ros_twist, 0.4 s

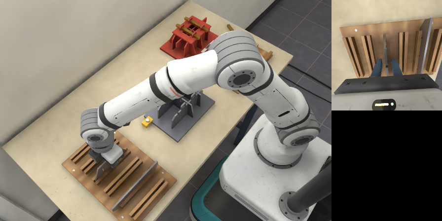R 440 423 61, 0 0 -100, -100 1 0, 26. Camera 71 586 928, 35 -41 -85, -76 -64 0

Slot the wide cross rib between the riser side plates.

twist: {linear: {x: 0.000, y: 0.000, z: -0.002}, angular: {x: 0.00, y: 0.00, z: 0.00}}
gripper: {position: 0.002}
